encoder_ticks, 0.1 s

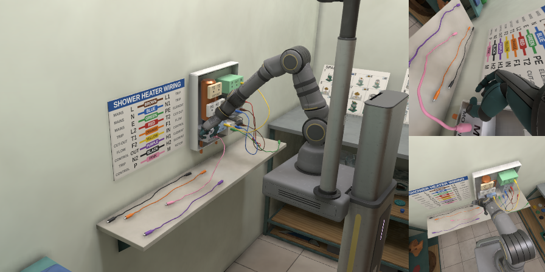R joints -12 17 -10 117 -110 -24 50, 518 78 178, 36 -22 -91, 43 90 -5, 7, tips 15 25 90, 15 53 91, 6 36 62. Torso joints 589. Base. Camera -510 1363 835, 59 -72 -37, -77 -63 1
1911,2244,1937,3379,791,1779,2614,7,15,25,90,15,53,91,6,36,62,589,0,0,2048

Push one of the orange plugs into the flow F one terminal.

1852,2280,1943,3381,835,1932,2726,7,15,25,90,15,53,91,6,36,62,589,0,0,2048
